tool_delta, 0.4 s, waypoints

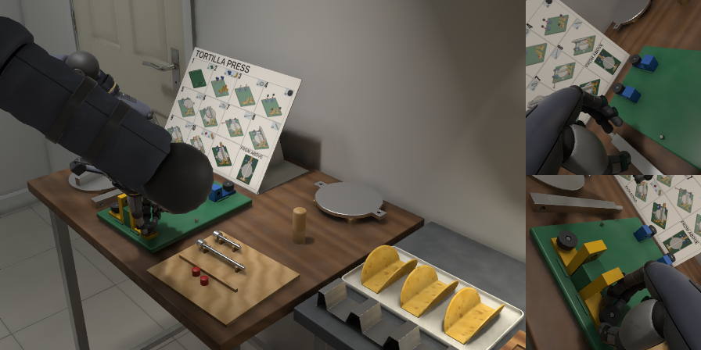R -242 652 1041, 0 100 0, 24 0 97, 20, tips 15 29 124, 24 63 125, 6 64 125, -10 40 64, -21 39 57. L -291 566 1252, 0 100 0, -97 0 -26, 31, tips 15 -24 124, 24 -70 126, 6 -70 125, -10 -41 65, -22 -39 60. Base. Camera 699, 0 46 89, 100 0 0

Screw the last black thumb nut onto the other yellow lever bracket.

R501502500500500532484t504530488i497485495m499485494r500500496l501501496 L500500500t500500500i500500500m500499500r500500500l500500500 B500500500
